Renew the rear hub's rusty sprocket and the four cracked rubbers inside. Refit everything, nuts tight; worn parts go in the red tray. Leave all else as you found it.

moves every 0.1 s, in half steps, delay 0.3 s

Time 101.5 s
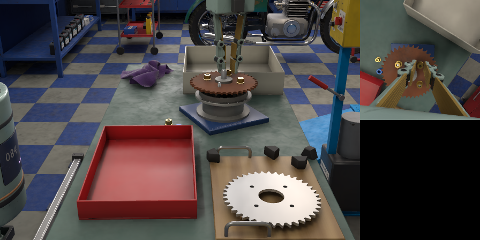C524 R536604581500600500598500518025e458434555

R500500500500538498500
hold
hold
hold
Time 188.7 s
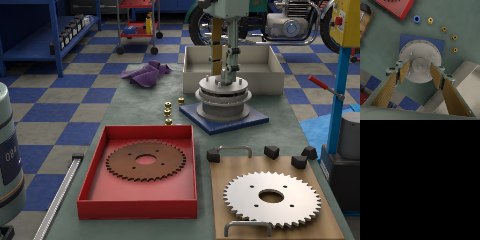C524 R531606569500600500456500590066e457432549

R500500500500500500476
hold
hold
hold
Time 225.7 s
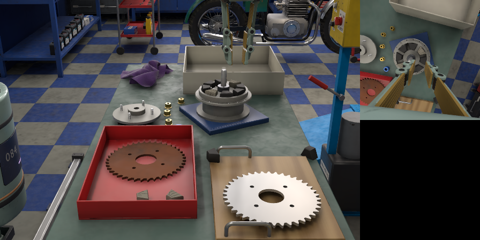C524 R541593572500600499598500522032e456431549

R499508518502452500500
hold
hold
R500500500500500500500
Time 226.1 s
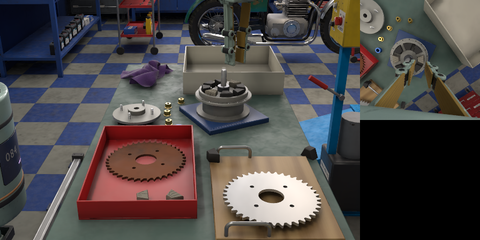C524 R541596579500600500568500573032e457432552

R500500500
hold
R500508500
R500532500
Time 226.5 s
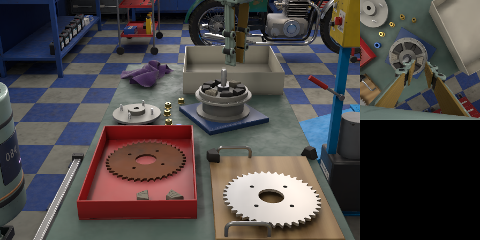C524 R540596579500600500566500575032e457432552

R500558500
R500570500
R500562500
R500548500
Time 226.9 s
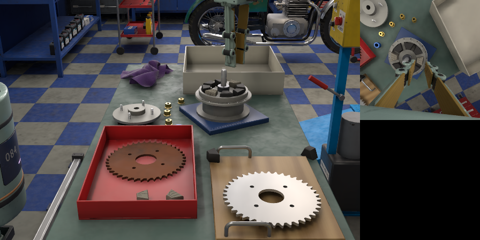C524 R540600579500600500566500575032e460435553

R502532500
hold
R500504500500500500482
R498502498
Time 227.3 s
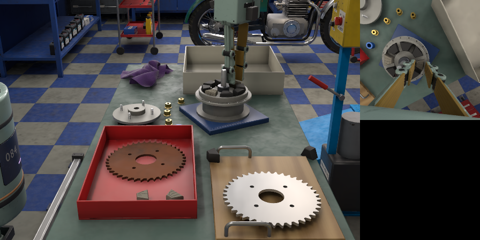C524 R541612579500600500567500575032e465440555

hold
R498502498
hold
hold
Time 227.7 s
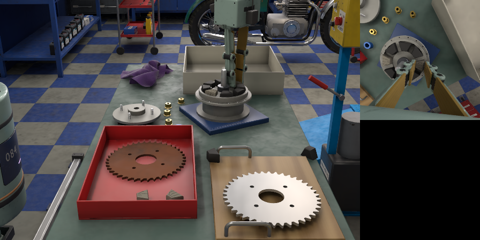C524 R540612579500600500567501575023e465440555

R500478498
R500454498
R498436500
R500436502
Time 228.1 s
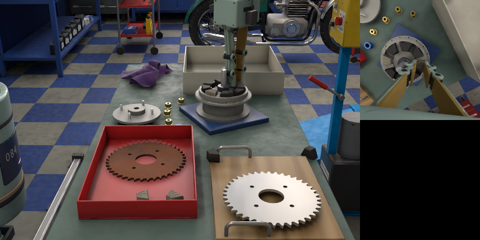C524 R540612578500600500567500575022e465440555

R500438502
R500440500
R499440496
R496446488500502500500
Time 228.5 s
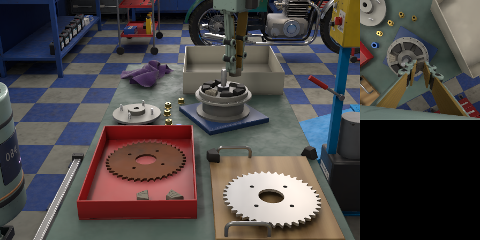C524 R540599579500600500567500575022e458433553

R484462460500506500500
R471486429500510500500
R462508405500514502500
R458518397500514502500
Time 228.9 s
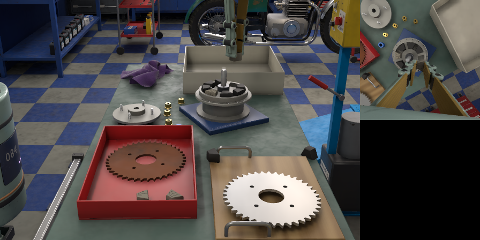C524 R539588575501600499568500574022e451428549

R458524395498514502500
R458524395498514500500
R458524397496514501500
R458526395496514503500
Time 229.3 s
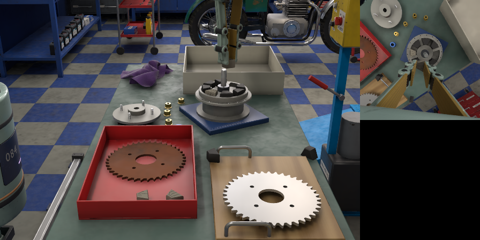C524 R532590558501600501574499568022e448424541

R458524395496514503500
R458524395496514503500
R458524397496516501500
R458526397496516501500
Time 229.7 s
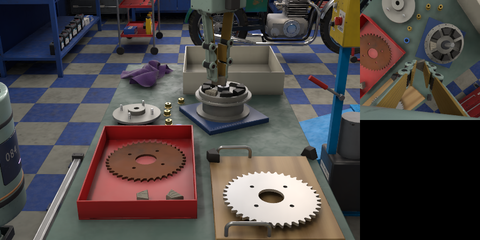C524 R522596534501600502581499559022e445421527

R458526395496514503500
R458524395496514503500
R458524395496514501500
R458524397496514501500
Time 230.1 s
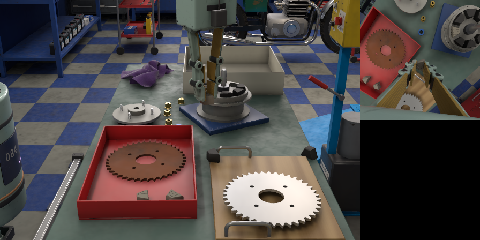C524 R515600515501600502586498551022e444420519

R458524395496514501500
R458526395494514503500
R458526395494514503500
R459530401494514503500
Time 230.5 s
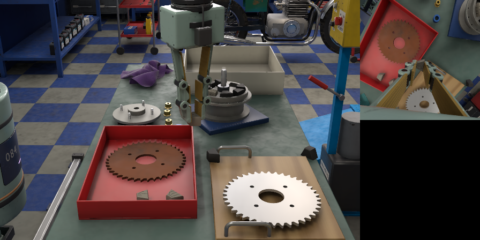C524 R505606492501600502591498541022e443421503

R468546420496512503500
R480564444496508501500
R492578473
R497580490
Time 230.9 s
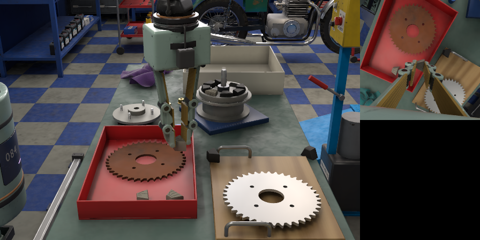C524 R498611474501600502594499533022e443423493

R500566500
R500548502498500500511
R500524500
hold
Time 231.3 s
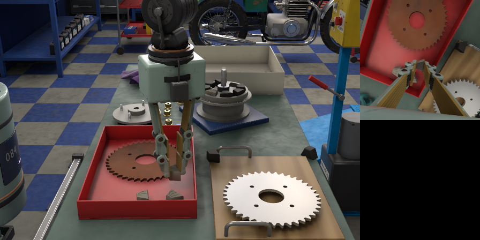C524 R496626468500600501595500531022e453431485

hold
hold
hold
hold
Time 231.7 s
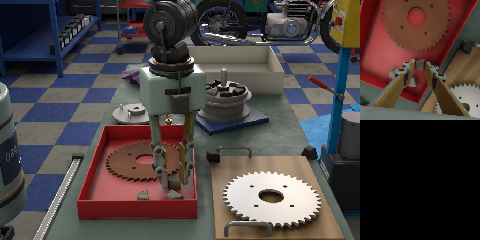C524 R496631468500600500595500531034e458435483

R500472500
R502446500
R504428501
R513436506500498500504
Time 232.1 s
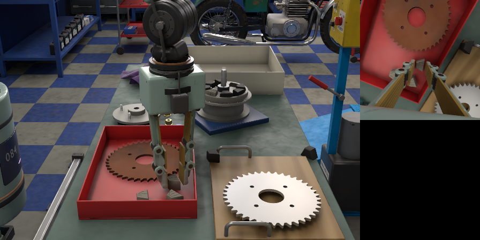C524 R496629468500600500595500531033e456434484

R543456520500494500500
R574474534500490500500
R599494542500486502500
R604502545500486502500
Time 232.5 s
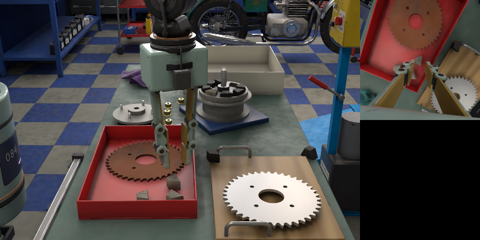C524 R499616470501600500595499532038e448427489

R606506545502486500500
R606510547502486498500
R606506545501486496500
R606506547501486496500
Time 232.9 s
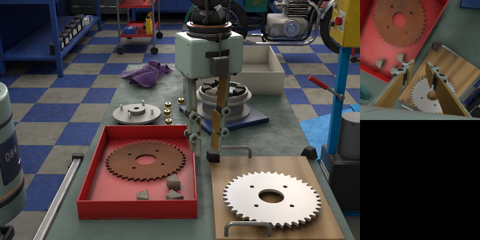C524 R519615479498600499591502541038e458432496

R608506545501486496500
R606508545501486496500
R606508545501486496500
R606508545501486496500
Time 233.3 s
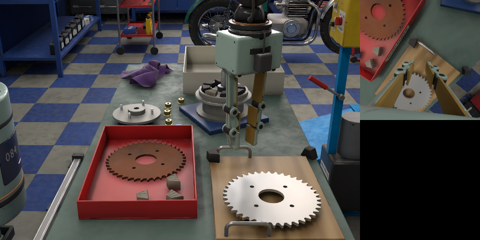C524 R541616488498600499587502550038e469440502

R606508545501486496500
R604506545501486496500
R606506545501486496500
R599508542501486496500
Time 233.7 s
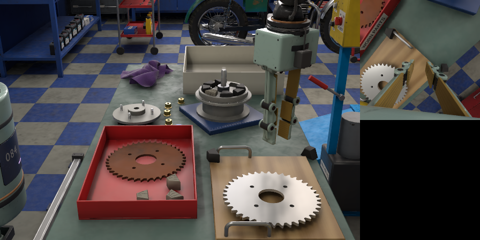C524 R562617497498600500581502558038e480451507

R563506527
R524504511
hold
hold
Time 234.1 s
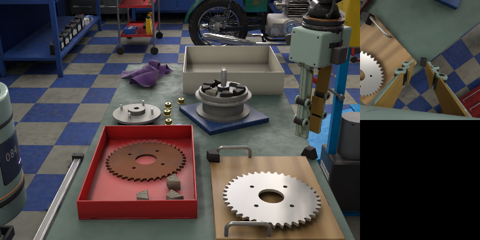C524 R581619505497600500576502565038e489462512

hold
hold
R500504500500466498495
R498508500500432500500
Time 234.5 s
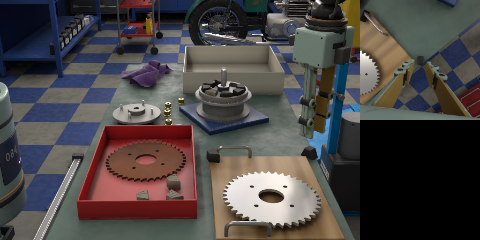C524 R581618505500600500576500565038e489461512

R498510500500414500500
R500510498500414500500
R498510498500414500500
R498510500500416500500
